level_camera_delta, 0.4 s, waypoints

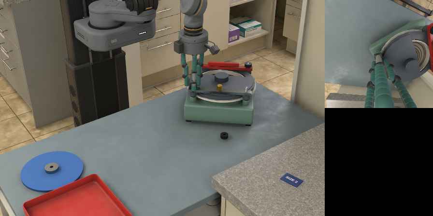R 82 844 1513, 0 100 1, -6 -1 100, 33. Base. Camera 993, -2 53 85, 100 3 0

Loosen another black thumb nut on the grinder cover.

R500500501499597501489
